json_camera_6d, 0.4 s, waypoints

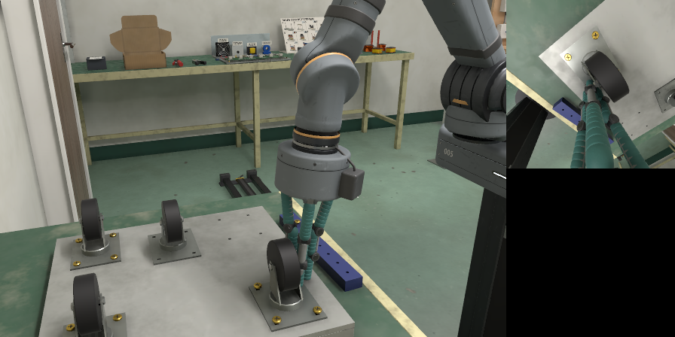R 69 159 673, -8 94 32, -90 7 -43, 14. Base. Camera 1215, -2 -93 -36
{"arm": {"position": [0.069, 0.159, 0.673], "rotation": [0.428, 0.320, -0.845, -0.900, 0.067, -0.430], "gripper": 0.014}, "base": [0.000, 0.000, 0.000]}

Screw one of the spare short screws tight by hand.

{"arm": {"position": [0.072, 0.160, 0.670], "rotation": [0.054, 0.359, -0.932, -0.995, -0.063, -0.082], "gripper": 0.024}, "base": [0.000, 0.000, 0.000]}
